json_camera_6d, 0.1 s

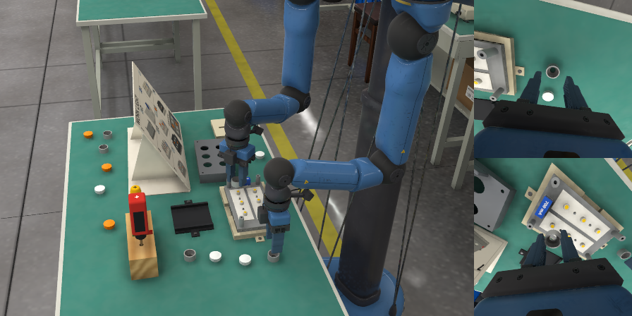R 0 62 1700, -1 83 56, 84 31 -45, 31. L 98 221 1518, -1 83 56, 20 55 -81, 46. Base. Camera 1089, 1 -83 -56
{"right": {"position": [0.000, 0.062, 1.700], "rotation": [0.548, -0.464, 0.696, 0.836, 0.313, -0.450], "gripper": 0.031}, "left": {"position": [0.098, 0.221, 1.518], "rotation": [0.979, -0.100, 0.175, 0.201, 0.548, -0.812], "gripper": 0.046}, "base": [0.000, 0.000, 0.000]}

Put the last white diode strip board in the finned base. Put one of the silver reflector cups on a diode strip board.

{"right": {"position": [0.000, 0.063, 1.702], "rotation": [0.548, -0.464, 0.696, 0.836, 0.313, -0.450], "gripper": 0.027}, "left": {"position": [0.098, 0.223, 1.519], "rotation": [0.979, -0.101, 0.175, 0.201, 0.548, -0.812], "gripper": 0.045}, "base": [0.000, 0.000, 0.000]}
